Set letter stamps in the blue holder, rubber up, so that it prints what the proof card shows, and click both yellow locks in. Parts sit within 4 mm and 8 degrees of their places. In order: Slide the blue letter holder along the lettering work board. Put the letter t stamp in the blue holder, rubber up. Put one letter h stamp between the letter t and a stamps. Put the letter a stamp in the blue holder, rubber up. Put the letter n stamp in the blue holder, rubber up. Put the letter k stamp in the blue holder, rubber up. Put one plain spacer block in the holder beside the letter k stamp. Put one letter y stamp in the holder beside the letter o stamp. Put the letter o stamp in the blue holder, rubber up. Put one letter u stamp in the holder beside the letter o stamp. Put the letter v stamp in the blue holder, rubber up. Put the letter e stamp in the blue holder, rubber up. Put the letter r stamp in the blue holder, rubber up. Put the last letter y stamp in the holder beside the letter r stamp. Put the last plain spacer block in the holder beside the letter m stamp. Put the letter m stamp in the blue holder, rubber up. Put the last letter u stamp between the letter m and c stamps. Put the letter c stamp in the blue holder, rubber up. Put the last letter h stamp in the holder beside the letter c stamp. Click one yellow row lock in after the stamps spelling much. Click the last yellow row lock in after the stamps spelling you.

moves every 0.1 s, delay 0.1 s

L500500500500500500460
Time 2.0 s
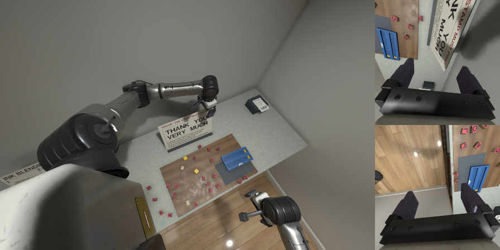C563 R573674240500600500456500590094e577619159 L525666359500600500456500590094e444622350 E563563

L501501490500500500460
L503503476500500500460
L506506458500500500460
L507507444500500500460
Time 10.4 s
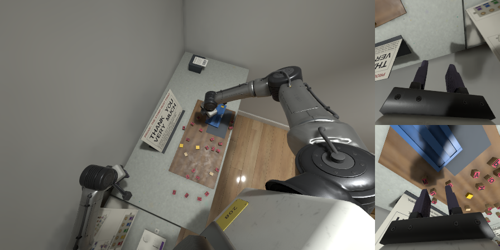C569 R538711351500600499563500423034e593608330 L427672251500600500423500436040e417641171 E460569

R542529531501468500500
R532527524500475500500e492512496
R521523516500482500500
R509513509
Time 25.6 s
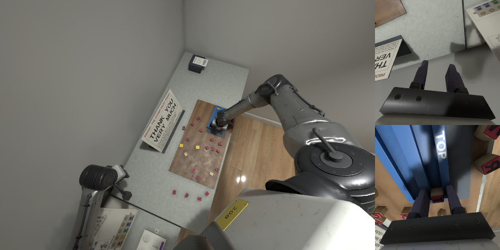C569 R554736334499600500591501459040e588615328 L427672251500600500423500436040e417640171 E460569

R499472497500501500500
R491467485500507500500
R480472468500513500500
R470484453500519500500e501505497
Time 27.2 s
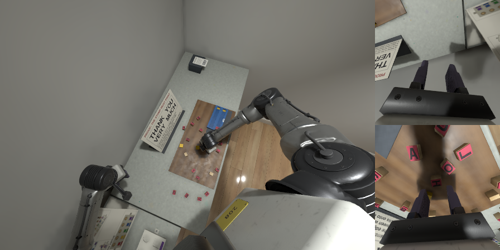C569 R532733298500600500555500417040e585628320 L427672251500600500423500436040e417641171 E460569

R500522501
R500514500
R500505500
hold
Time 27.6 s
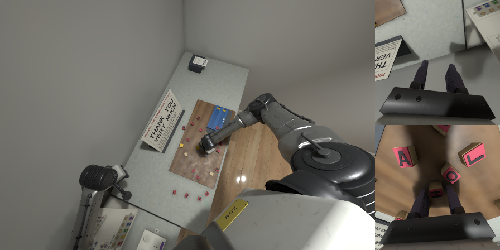C569 R532738298500600500555500417040e583631318 L427672251500600500423500436040e417640171 E460569

hold
R500500500500500500460
hold
hold
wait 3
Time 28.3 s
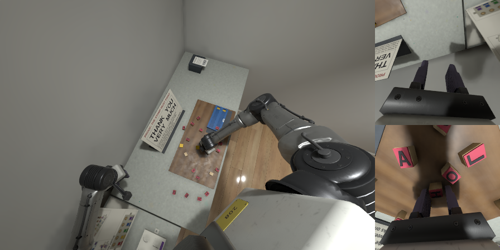C569 R532738298500600500555500417024e583631318 L427672251500600500423500436040e417640171 E460569

hold
hold
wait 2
R500484500e504490508
R501469502500503500500
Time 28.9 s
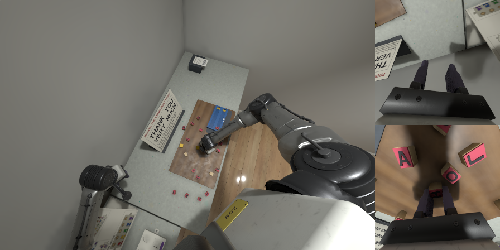C569 R532736297500600500555500417023e584629319 L427672251500600500423500436040e417640171 E460569

R506463511500515501500
R511467518500530502500
R516479527500545503500
R519492533500554503500
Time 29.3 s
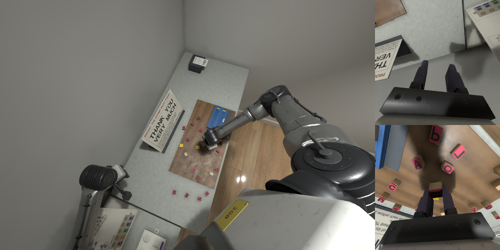C569 R537722306497600501509501400023e595622321 L427672251500600500423500436040e417640171 E460569

R521500535499558503500e527492493
R521501535499558504500e523492494
R521500535499558505500
R521500535498558505500
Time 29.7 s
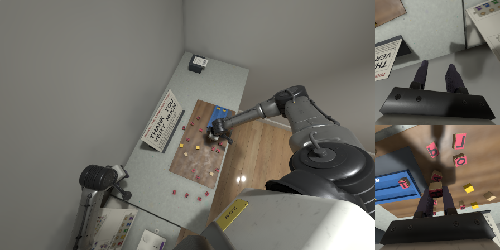C569 R544722319493600503439498421023e606619318 L427672251500600500423500436040e417641171 E460569

R521500535497558505500
R520500535496558505500
R521501534496557506500e511497495
R519504532496554506500e507499496
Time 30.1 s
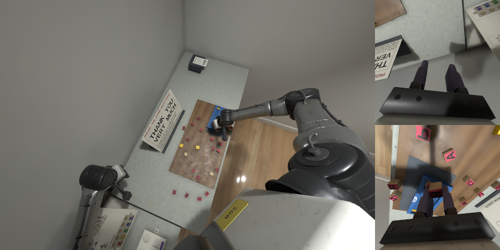C569 R553722334488599505401489493023e612617315 L427672251500600500423500436040e417640171 E460569

R515511526496543505500
R511516518497530503500
R505512509498516502500
R502505503
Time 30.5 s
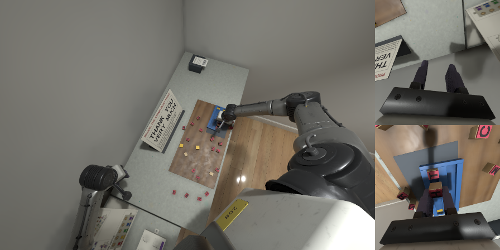C569 R558727342486599506410484540023e612620313 L427672251500600500423500436040e417640171 E460569

hold
hold
R499505499502500499500
R499510499
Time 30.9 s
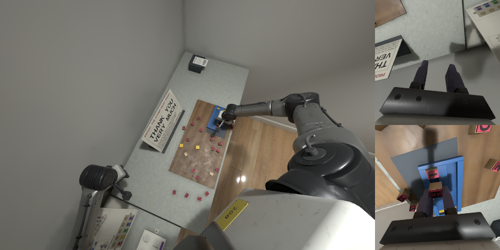C569 R558729342486599508410484541023e611621313 L427672251500600500423500436040e417640171 E460569

R499512499502500499500
R500510500
R500507500
R500505499
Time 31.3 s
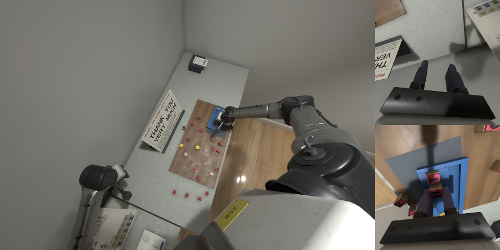C569 R558733342487599509410484540023e609624312 L427672251500600500423500436040e417640171 E460569

R501504499
R502503499
R501503499498500497500
R499504499496500493500
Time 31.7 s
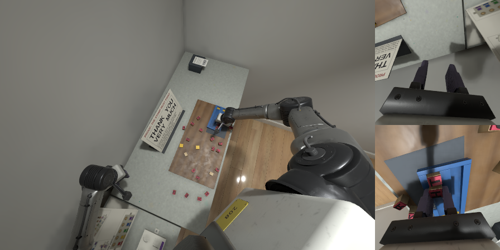C569 R558734342488599508410486540023e608625312 L427672251500600500423500436040e417640171 E460569

R497505499496500490500
R497505498496500490500
R498503499497500494500
hold
